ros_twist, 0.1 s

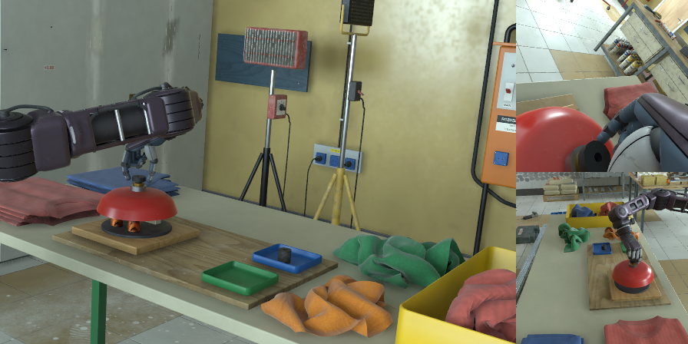R 537 -26 155, 0 0 -100, -45 90 1, 22, tips 13 15 104, 13 63 105, 5 36 62, -8 34 56, -18 33 49. Base. Camera -644 -1062 505, 84 51 -20, 53 -84 7

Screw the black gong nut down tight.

twist: {linear: {x: 0.000, y: 0.000, z: 0.000}, angular: {x: 0.00, y: 0.00, z: 0.00}}
gripper: {position: 0.022}
thumb: {thumb_x: 0.000, thumb_y: 0.000, thumb_z: 0.000}
index: {index_x: 0.000, index_y: 0.000, index_z: 0.000}
middle: {middle_x: 0.000, middle_y: 0.000, middle_z: 0.000}
ring: {ring_x: 0.000, ring_y: 0.000, ring_z: 0.000}
little: {little_x: 0.000, little_y: 0.000, little_z: 0.000}
cmd_vel: {linear: {x: 0.000, y: 0.000}, angular: {z: 0.00}}
